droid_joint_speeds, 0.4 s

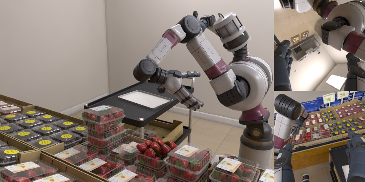R joints 148 50 100 116 -41 -38 86, 451 10 1310, 15 95 -28, 98 -17 -6, 126, tips 0 -75 145, 23 74 147, 0 74 147, -23 74 147. L joints 164 1 -69 110 -4 -114 5, 233 411 1132, -66 -64 -39, 29 -70 66, 126, tips 0 76 145, 23 -74 147, 0 -74 147, -23 -74 147. Torso joints 109. Camera -101 1340 1436, 53 -79 -30, -83 -56 -1

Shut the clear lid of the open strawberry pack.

[0.01, 0.00, 0.00, 0.00, 0.00, 0.00, 0.00, 0.00, 0.000, 0.000, 0.000, 0.000, 0.000, 0.000, 0.000, 0.000, 0.000, 0.000, 0.000, 0.000, -0.03, 0.21, 1.05, 0.06, -0.81, 0.04, -0.67, 0.00, 0.000, 0.000, 0.000, 0.000, 0.000, 0.000, 0.000, 0.000, 0.000, 0.000, 0.000, 0.000, -0.001]
